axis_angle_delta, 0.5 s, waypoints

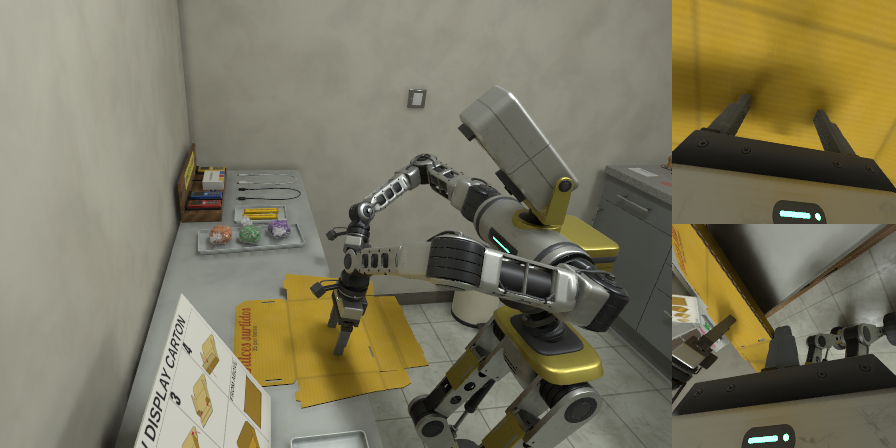R 393 -249 23, 27 61 -74, -34 -66 -67, 0. L 473 -30 17, 22 -1 -98, -3 -100 0, 89. Base. Camera 667 815 733, -19 -88 -44, -98 18 5

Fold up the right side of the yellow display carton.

right position: 0.2 5.2 2.3; rotation: -0.60 -0.49 0.64 8.0
left position: -0.3 0.0 -0.9; rotation: 0.04 0.98 -0.20 0.7; gripper: 8.9
base: 0.0 0.0 0.0
